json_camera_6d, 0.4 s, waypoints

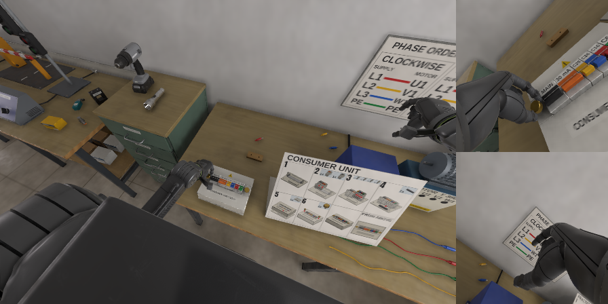R 452 -82 439, 17 15 97, 33 -94 9, 42, tips 13 2 104, 13 77 105, 5 37 63, -8 34 56, -18 33 50. L -87 100 719, 0 57 82, -36 76 -53, 3, tips 2 -27 105, 23 -47 106, 6 -38 58, -8 -34 53, -18 -34 47. Base. Head 22 55. Camera 1506, 0 -57 -82
{"right": {"position": [0.452, -0.082, 0.439], "rotation": [-0.928, -0.307, 0.211, 0.331, -0.939, 0.090], "gripper": 0.042, "thumb": [0.013, 0.002, 0.104], "index": [0.013, 0.077, 0.105], "middle": [0.005, 0.037, 0.063], "ring": [-0.008, 0.034, 0.056], "little": [-0.018, 0.033, 0.050]}, "left": {"position": [-0.087, 0.100, 0.719], "rotation": [0.932, 0.299, -0.206, -0.363, 0.764, -0.534], "gripper": 0.003, "thumb": [0.002, -0.027, 0.105], "index": [0.023, -0.047, 0.106], "middle": [0.006, -0.038, 0.058], "ring": [-0.008, -0.034, 0.053], "little": [-0.018, -0.034, 0.047]}, "base": [0.000, 0.000, 0.000], "head": [0.383, 0.960]}

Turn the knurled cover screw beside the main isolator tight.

{"right": {"position": [0.453, -0.081, 0.439], "rotation": [-0.928, -0.307, 0.210, 0.331, -0.939, 0.089], "gripper": 0.042, "thumb": [0.013, 0.003, 0.105], "index": [0.013, 0.077, 0.105], "middle": [0.005, 0.037, 0.063], "ring": [-0.008, 0.034, 0.056], "little": [-0.018, 0.033, 0.051]}, "left": {"position": [-0.085, 0.100, 0.719], "rotation": [0.931, 0.293, -0.218, -0.365, 0.763, -0.533], "gripper": 0.015, "thumb": [0.013, -0.019, 0.105], "index": [0.014, -0.057, 0.106], "middle": [0.006, -0.038, 0.057], "ring": [-0.008, -0.034, 0.053], "little": [-0.018, -0.034, 0.046]}, "base": [0.001, -0.001, 0.001], "head": [0.386, 0.959]}
